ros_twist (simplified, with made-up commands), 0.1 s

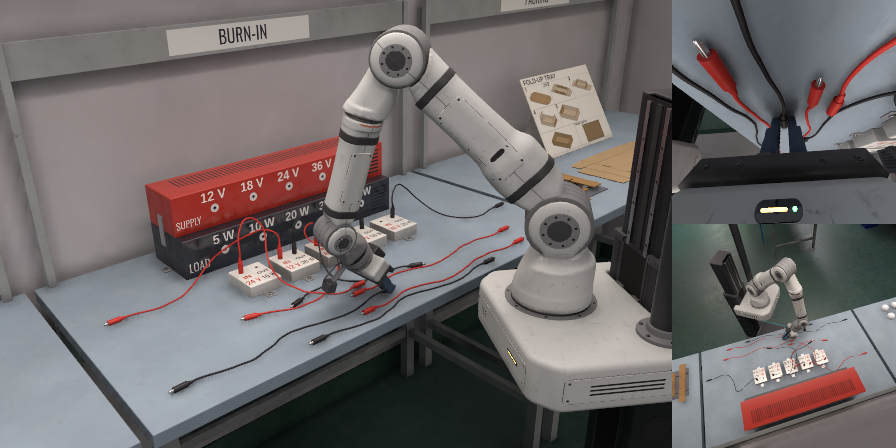R 331 -235 17, -53 -36 -77, 57 -82 0, 11. Base. Camera 547 1021 708, -8 -92 -39, -99 10 -4

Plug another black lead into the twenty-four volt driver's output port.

twist: {linear: {x: 0.029, y: -0.008, z: 0.152}, angular: {x: 0.06, y: -0.53, z: -0.34}}
gripper: {position: 0.000}
cmd_vel: {linear: {x: 0.000, y: 0.000}, angular: {z: 0.00}}
